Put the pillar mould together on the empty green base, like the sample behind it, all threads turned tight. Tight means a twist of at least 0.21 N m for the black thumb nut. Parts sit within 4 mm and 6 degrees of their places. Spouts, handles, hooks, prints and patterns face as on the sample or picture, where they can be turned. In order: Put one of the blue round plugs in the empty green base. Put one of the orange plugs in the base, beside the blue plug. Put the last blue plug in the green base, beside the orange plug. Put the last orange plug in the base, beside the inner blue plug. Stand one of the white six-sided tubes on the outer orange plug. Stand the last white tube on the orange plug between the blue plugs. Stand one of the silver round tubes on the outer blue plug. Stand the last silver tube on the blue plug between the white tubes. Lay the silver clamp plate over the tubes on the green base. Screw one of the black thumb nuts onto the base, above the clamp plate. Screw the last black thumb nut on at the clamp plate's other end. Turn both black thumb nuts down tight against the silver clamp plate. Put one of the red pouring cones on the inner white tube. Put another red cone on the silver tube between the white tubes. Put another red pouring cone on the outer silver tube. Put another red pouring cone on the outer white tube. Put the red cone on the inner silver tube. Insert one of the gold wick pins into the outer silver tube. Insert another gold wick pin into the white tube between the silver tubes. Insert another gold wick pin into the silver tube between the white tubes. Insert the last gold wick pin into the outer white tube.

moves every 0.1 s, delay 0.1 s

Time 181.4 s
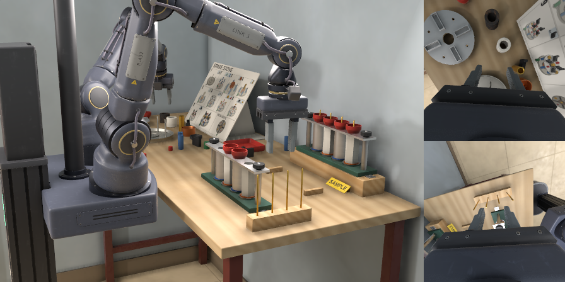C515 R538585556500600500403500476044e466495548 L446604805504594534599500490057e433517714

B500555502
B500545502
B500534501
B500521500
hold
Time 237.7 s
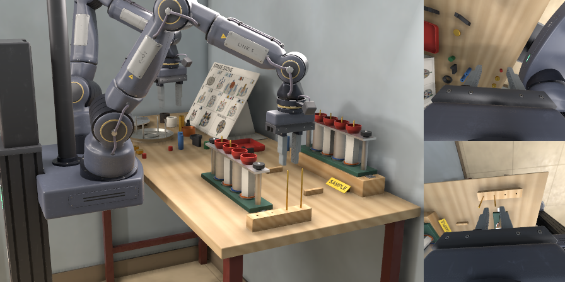C515 R545594559500600500409500459024e477504580 L465584688500600500423500437057e397493710

R499512501
R499516501500500499477
R499514501
R499508500
hold
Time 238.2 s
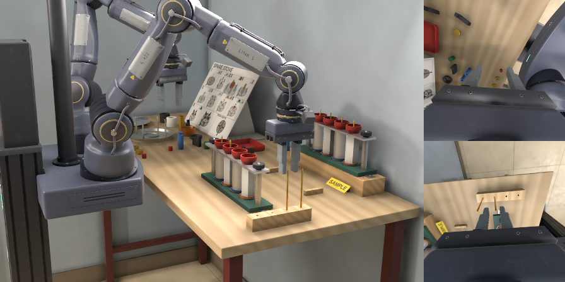C515 R545600560500600500409500459024e479505580 L465584688500600500423500437057e397493710

hold
hold
hold
R499498500
R499495500
R499489500
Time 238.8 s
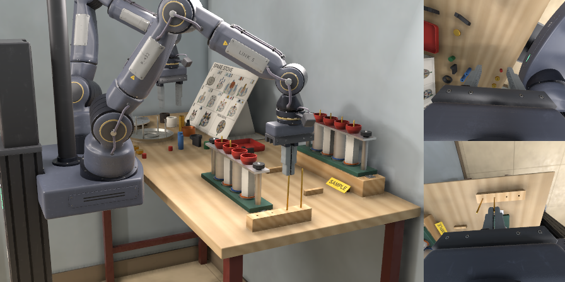C515 R546601559500600500409500459003e479505580 L465584688500600500423500437057e397493710

R499481501
R498469501
R497459502
R495454506
R493451512
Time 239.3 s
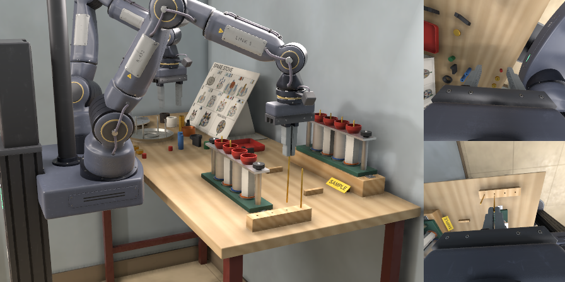C515 R545586560501600500409501459003e474502580 L465584688500600500423500437057e397493710

R489452519
R485454526
R480459532
R478464535499500500500
R476471539
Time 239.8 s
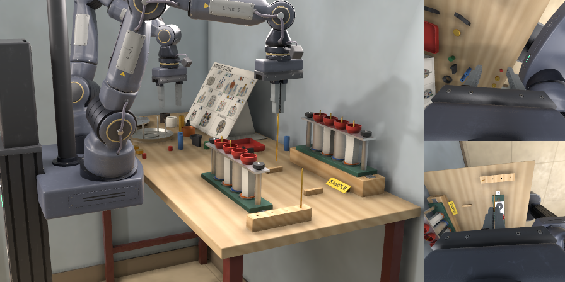C515 R537561575501600499409501459003e458495578 L465584688500600500423500437057e397493710

R475479541
R473486545
R472493547
R473500546499500500500
R475506542
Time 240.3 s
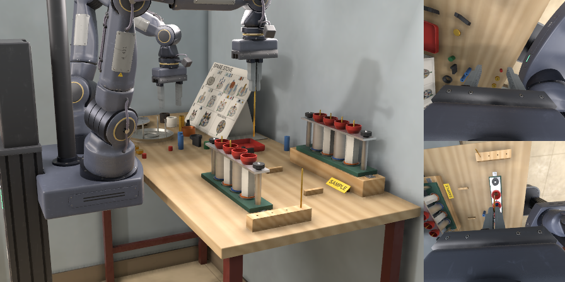C515 R525555596501600498409500459003e450494574 L465584688500600500423500437057e397493710

R480516532
R486524522
R491528512
R496525505
R498516501
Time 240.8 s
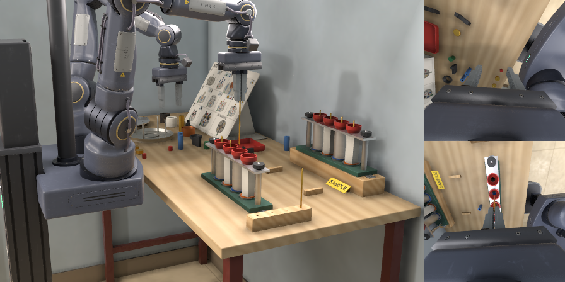C515 R518566609501600498409500459003e449493574 L465584688500600500423500437057e397493710

R499507500500500500500
R499502500
hold
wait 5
R499502500
R499507499
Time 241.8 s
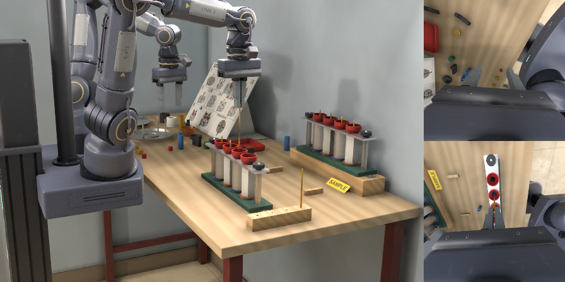C515 R518569609501600498409500459003e449493575 L465584688500600500423500437057e397493710

R499518499
R499529499
R499536499
R499538500
R499534500
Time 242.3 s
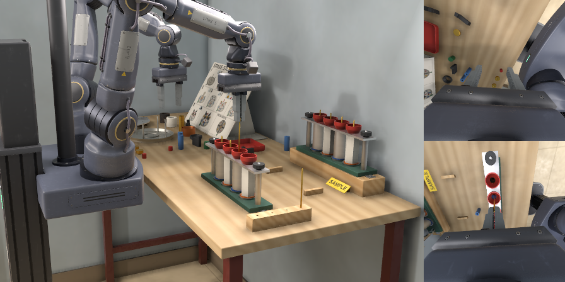C515 R518581608501600497409499459003e452493577 L465584688500600500423500437057e397493710

R498529500
R499520500
R499512500
R499505500
R499503500
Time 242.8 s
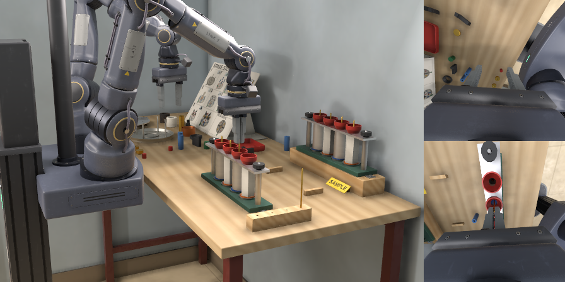C515 R518594609501600498409500459003e457494582 L465584688500600500423500437057e397493710

hold
hold
hold
R499503499
R499505499
R499508500
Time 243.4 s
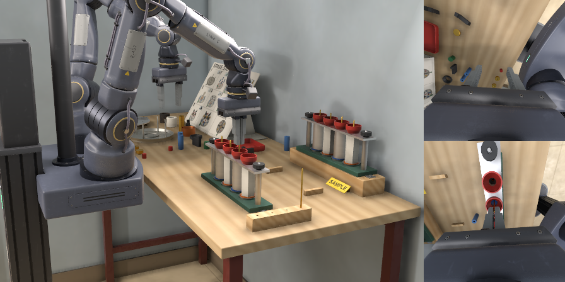C515 R518595609501600498409500459003e458494582 L465584688500600500423500437057e397493710

R498510500
R498510500
R498507499
R499505499
hold
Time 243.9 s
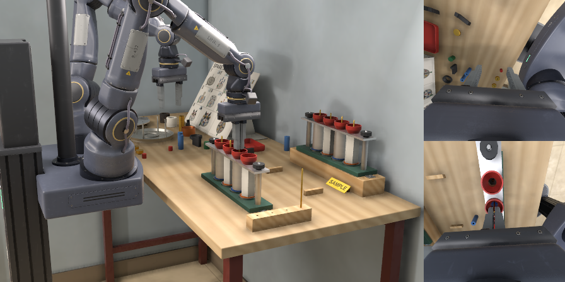C515 R518599609501600498409500459003e459494583 L465584688500600500423500437057e397493710

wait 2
R498504499
R498502499
R498501499
R498500499500500500518
hold
R499500500
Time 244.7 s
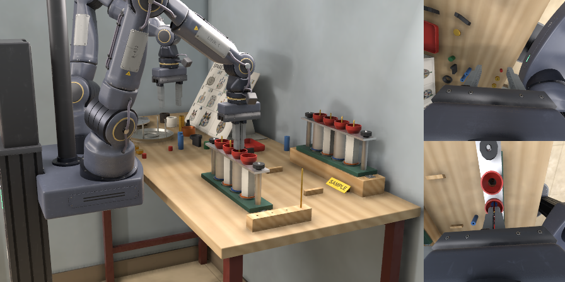C515 R518599609501600498409500459003e459494583 L465584688500600500423500437057e397493710

hold
hold
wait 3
R499498500
R499496500
R499489499
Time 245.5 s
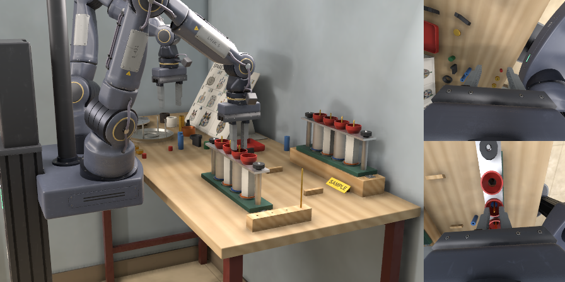C515 R518598609501600498409500459021e459494583 L465584688500600500423500437057e397493710

R500481498500500500503
R504475494
R509474488
R517481478
R524488470
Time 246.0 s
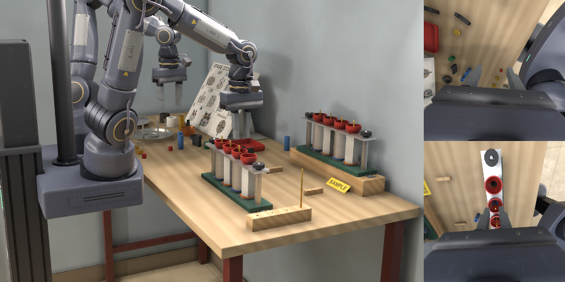C515 R520589606501600498409500459023e456494580 L465584688500600500423500437057e397493710

R529496464501500501500
R531500462
R532502460e523508510
R532502460
R532501461
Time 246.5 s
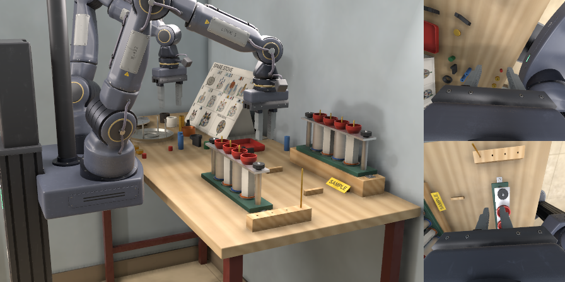C515 R535587587500600499409499459024e464496582 L465584688500600500423500437057e397493710

R532502461501500500500
R528506464
R524510469
R518513478
R512513485
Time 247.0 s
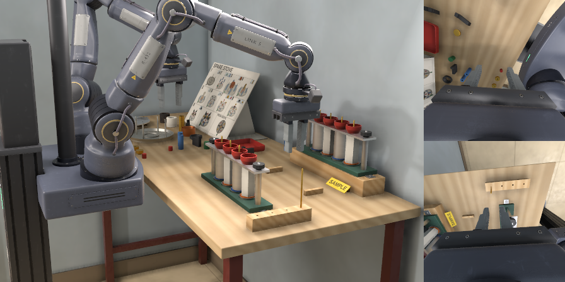C515 R551590568499600500409499459024e479505583 L465584688500600500423500437057e397493710

R505509493
R501504498
R499501500
hold
hold
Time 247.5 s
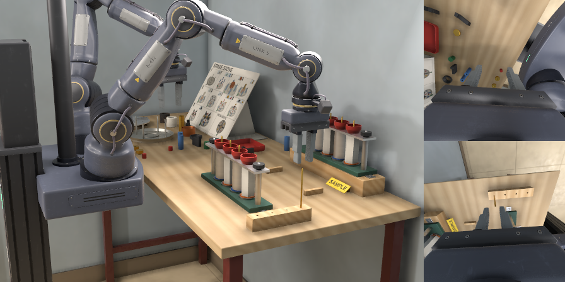C515 R555594564499600500409499459024e484508582 L465584688500600500423500437057e397493710

hold
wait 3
R499501500
R499504501
R499511501
R499516501500500499477
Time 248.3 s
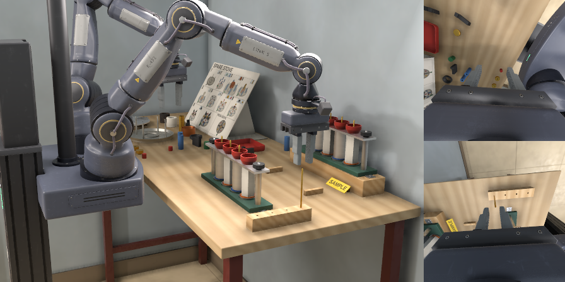C515 R555596564499600500409499459024e484509582 L465584688500600500423500437057e397493710

R499514501
R499507501
hold
hold
R499499500
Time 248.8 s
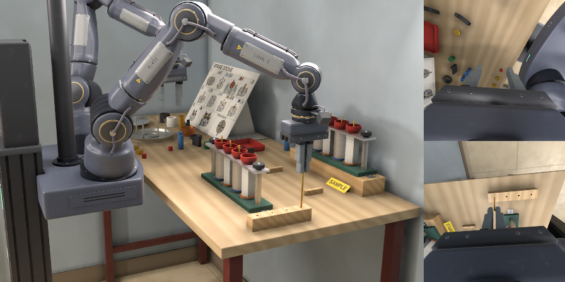C515 R555601564500600500409500459003e486510582 L465584688500600500423500437057e397493710

hold
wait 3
R499498500
R499495500
R499488500
R499480500
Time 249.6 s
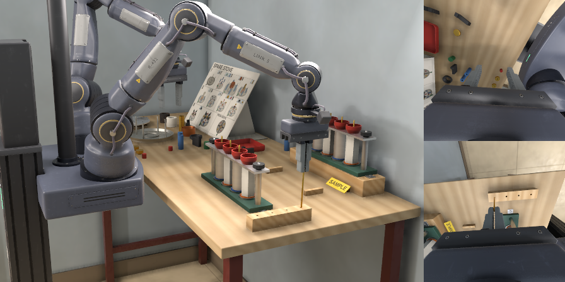C515 R555600564500600500409500459003e485510582 L465584688500600500423500437057e397493710

R498470501
R497461502
R494453505
R490450510
R484453515
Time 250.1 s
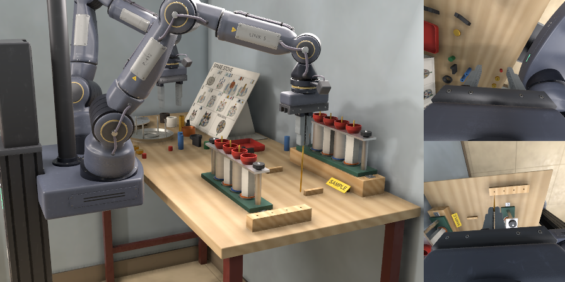C515 R554581565501600500409500459003e480505582 L465584688500600500423500437057e397493710

R478457521
R472462526499500500500
R468466530
R465472534499500500500
R464479535
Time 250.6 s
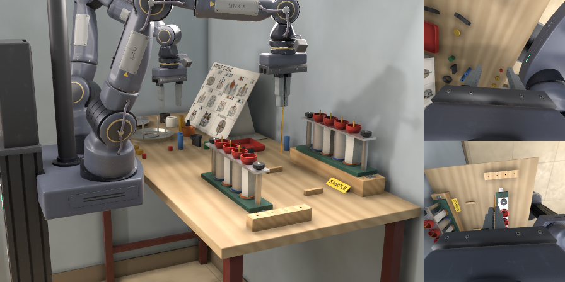C515 R541560578501600499409500459003e464497581 L465584688500600500423500437057e397493710

R465488535
R466497533499500500500
R473511526
R481523518
R490527510
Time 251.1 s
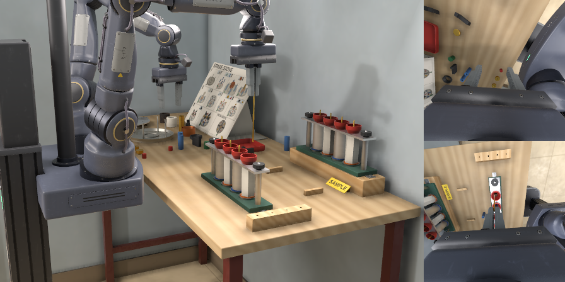C515 R524561595501600497409500459003e449494573 L465584688500600500423500437057e397493710

R495524504
R498516501
R499508500
hold
hold
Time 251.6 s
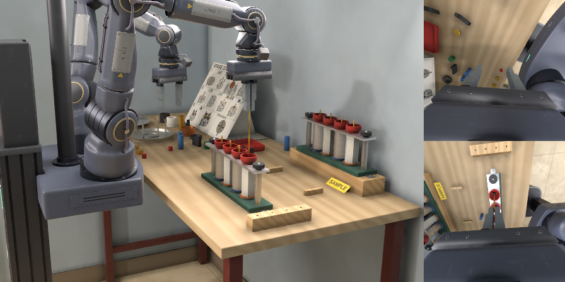C515 R523569596501600497409500459003e450494574 L465584688500600500423500437057e397493710

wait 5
R498502500
R498507500
R498518499
R499529500
R499537500
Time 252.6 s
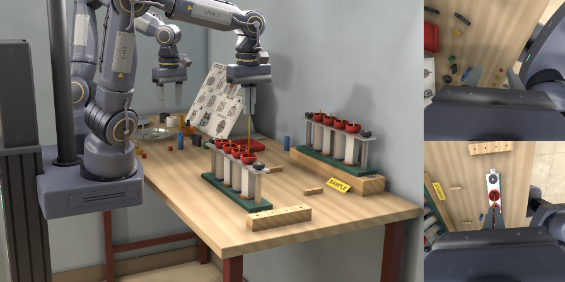C515 R523573596501600497409500459003e450494574 L465584688500600500423500437057e397493710

R499538500
R498535500500500500500
R498529500
R499519500
R499511500
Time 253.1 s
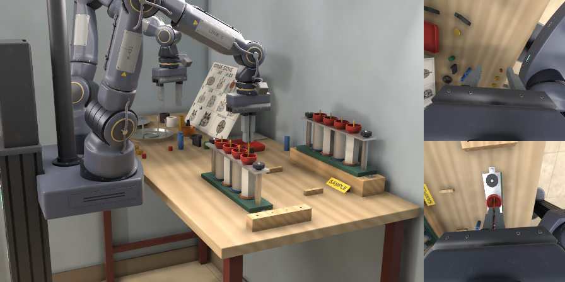C515 R523593596501600497409499459003e458495580 L465584688500600500423500437057e397493710

R499506500
R499503500
hold
hold
R499503500
R499506500
